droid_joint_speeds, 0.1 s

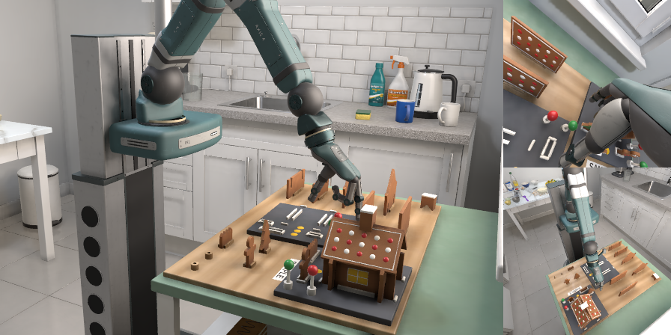R joints 13 32 111 8 -2, 585 -104 110, -15 1 -99, 97 -19 -14, 72, tips 15 -13 123, 15 106 124, 6 43 75. Torso joints 685. Base. Camera 886 -1111 489, -43 86 -28, 89 45 2

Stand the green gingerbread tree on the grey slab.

[0.03, -0.10, -0.04, 0.21, -0.01, 0.42, 0.001, 0.159, 0.008, 0.001, -0.172, 0.001, 0.000, 0.000, 0.000, 0.001, 0.000, 0.000, 0.00]
